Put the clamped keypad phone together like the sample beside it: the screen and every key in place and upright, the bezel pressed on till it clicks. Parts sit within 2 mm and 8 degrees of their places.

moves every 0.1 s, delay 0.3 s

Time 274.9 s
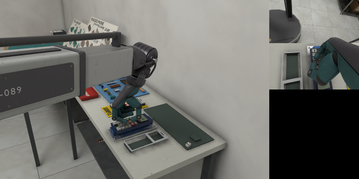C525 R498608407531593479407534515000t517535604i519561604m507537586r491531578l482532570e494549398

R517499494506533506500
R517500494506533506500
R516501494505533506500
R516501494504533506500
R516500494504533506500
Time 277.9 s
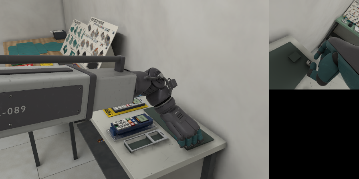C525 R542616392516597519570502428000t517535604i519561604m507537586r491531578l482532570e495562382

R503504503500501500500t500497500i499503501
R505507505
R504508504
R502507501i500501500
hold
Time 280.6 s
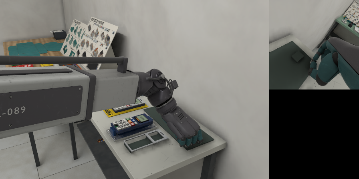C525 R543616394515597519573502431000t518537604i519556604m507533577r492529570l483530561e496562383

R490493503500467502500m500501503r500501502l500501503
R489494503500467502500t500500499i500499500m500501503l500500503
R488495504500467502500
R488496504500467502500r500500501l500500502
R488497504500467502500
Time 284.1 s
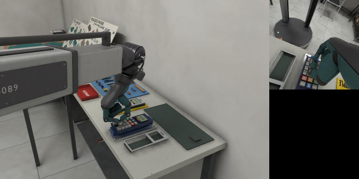C525 R488608408529595492411524462000t518537604i520556604m506534580r492530573l482531565e484551406

R501500500500500500500i500499499m500501503r500501502l500501503
Rt500500499m500501503
R501500500497502498500r500500502l500501502
R501502502493504495500m500501502l500500502
R501504502492504495500
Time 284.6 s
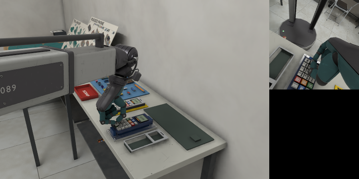C525 R485610409530595494415524453000t518537604i520556604m506534581r492530574l482531566e480552407

R501505501496503497500t500501499
R501505500t500502499i500498499m500500499r500500498l501500500
R501504499m500499498l501500499
R501503499r500500497l501500498
R500502498t500501499
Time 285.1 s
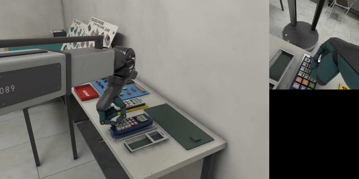C525 R486611409535592484414525455000t518537604i519556603m506535584r492531576l482531568e478555411

hold
Rl501500501
Ri500499499m500500501r500500501
hold
Rt500500499m500501502l500501502
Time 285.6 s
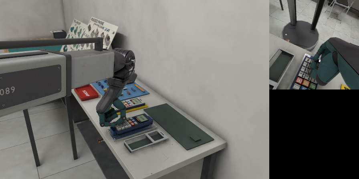C525 R486613409536592485414526455000t518537604i519556604m506535582r492531574l482531566e478556411

Ri500499500m500501500l500500501
Rt500500501i500500501m500500499r500500499l500500499
Rt500499500i500501500
R501500499
Rt500499500i500502500
Rt500498500i499502501l500500501
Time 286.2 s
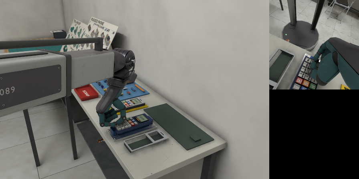C525 R485613409536592485414526455000t518536604i519556604m507535583r492531575l482531567e478556411

Ri499504501m500501502r500500502l500501502
Rt500500499m500501503
R501497500t500501500i500502500r499501503l500501502
R501492499t500501500m500501502l500501502
R503488499500503501500
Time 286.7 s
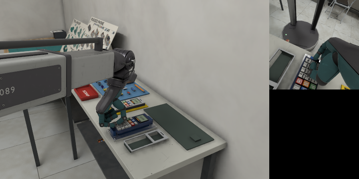C525 R485613409536592485414526455000t518534604i519559604m507535583r492531575l482531567e478556411

R506485499501510503500m500500501
R509485498503517504500
R513486496504523505500
R516489495505527506500
R518491494506528506500l501500501
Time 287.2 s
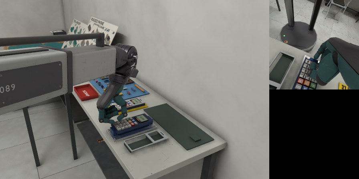C525 R486608408533593483411524462000t518535604i519561604m507536586r491532578l482533569e481552410

R519494493507528504500
R519496493508527503500
R518497492509527503500l500500501
R519498492509527502500
R519500492508527502500
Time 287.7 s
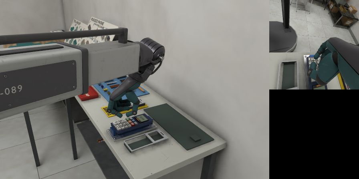C525 R494602406514597481402516512000t518535604i519561604m507536587r491532578l482533570e499547397

R518501492507528502500
R518501492507527502500
R518502493507526501500
R517505493505523499500
R514508494504517499500
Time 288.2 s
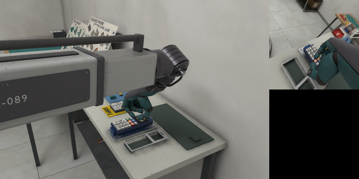C525 R503601402501600491422506562000t518535604i519561604m507536587r491532578l482532570e508547376

R510508496503510499500
hold
hold
hold
Rt500499501i499502502m499501501
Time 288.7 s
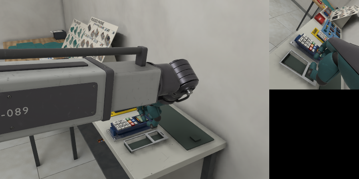C525 R511604399499600501450499587000t518535604i519561604m507536587r491532578l482532570e509550363

Rt500492508i499510510m499506511
Rt500479515i498525516m498525528
Rt499467517i501535513m498544534
Rt499464511i504530506m500555525
Rt498474504i505517500m500542511
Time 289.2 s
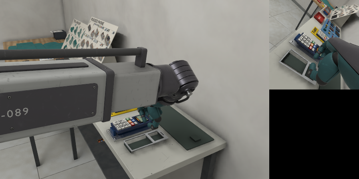C525 R511604399499600501450499587006t518531608i518566610m506539592r491532578l482532570e509550363

Rt499485499i505509498m502527501
Rt499494499m502514499
hold
R501502500t499503500i501498501m501495500
R501506500500501500500t499507500i500494502m500491500
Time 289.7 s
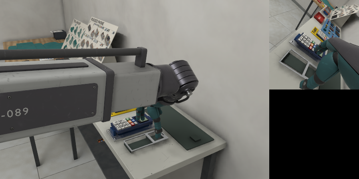C525 R511604399499600501450499587093t516491622i523602620m505600623r491532578l482532570e509550363

R501508500t499511500i500491503m500489500
R501509500t500508500i500491502m500496500
R500509500i500498501m500497500
R500509500t500503500i500497501
R501508500
